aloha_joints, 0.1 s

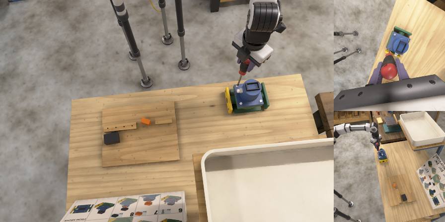R joints -58 109 89 91 71 90 -137, 771 102 240, 1 0 -100, 97 25 1, 33. Torso joints 670. Base. Camera 1072 -254 995, -34 6 -94, 43 90 -9
[-1.018, 1.910, 1.560, 1.591, 1.238, 1.563, -2.396, 0.30, 0.670, 0.000, 0.000, 0.000]

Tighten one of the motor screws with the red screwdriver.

[-1.018, 1.908, 1.562, 1.594, 1.239, 1.560, -2.396, 0.21, 0.670, 0.000, 0.000, 0.000]
